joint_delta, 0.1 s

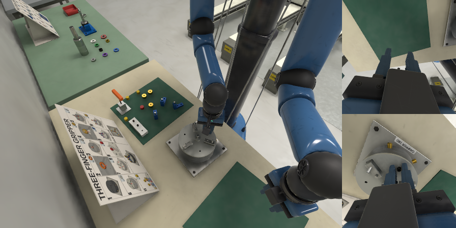R joints -50 16 73 0 -89 -167, 375 131 96, 0 0 -100, -60 80 0, 15. L joints 27 19 93 0 -111 -56, 490 426 223, 0 0 -100, -48 -88 0, 35. Torso joints 834. Base. Camera 730 321 763, -37 -44 -82, -72 69 -5

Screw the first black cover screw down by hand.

R500500499500501504493 B500500500
